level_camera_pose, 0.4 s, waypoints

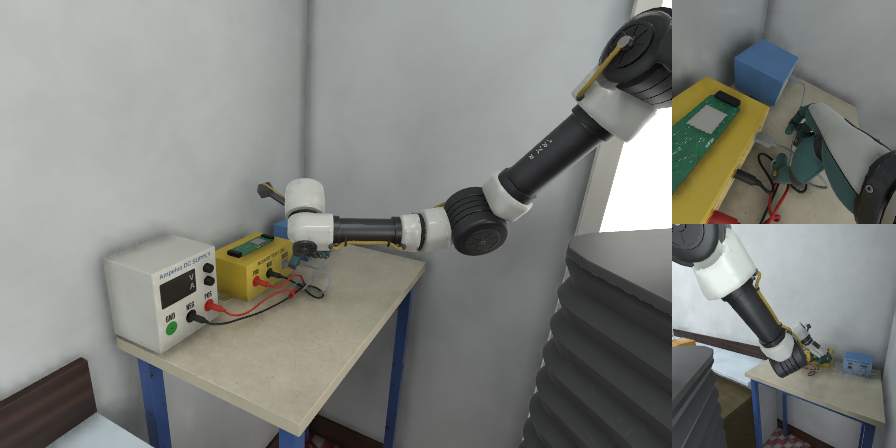R -63 392 842, -25 96 13, 45 0 89, 20, tips 15 23 107, 17 71 108, 6 44 68, -10 41 60, -21 39 55. Camera 442, 1 33 94, 100 -4 0
R484598460475596513545500589020t500500500i500500500m500500500r500500500l500500500

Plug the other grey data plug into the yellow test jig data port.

R500588453475597503529505596018t501501500i500499500m500499506r500499505l500501504
